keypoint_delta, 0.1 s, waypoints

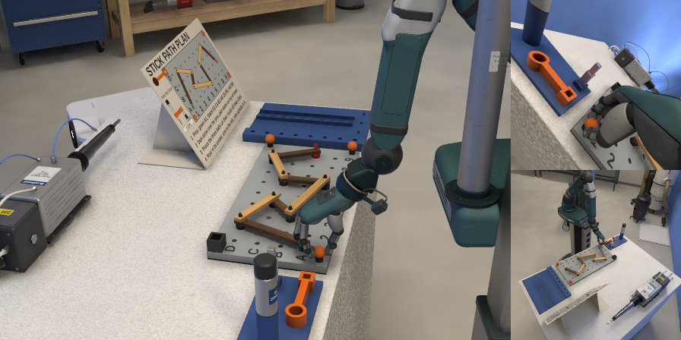R 98 826 1142, 0 100 0, -100 0 7, 16, tips 16 31 124, 24 62 125, 7 62 124. Base. Camera 1774, -2 49 87, 100 4 0

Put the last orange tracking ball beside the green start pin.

R500505501486499499515499497t503533486i497482493m498486493 B500500500
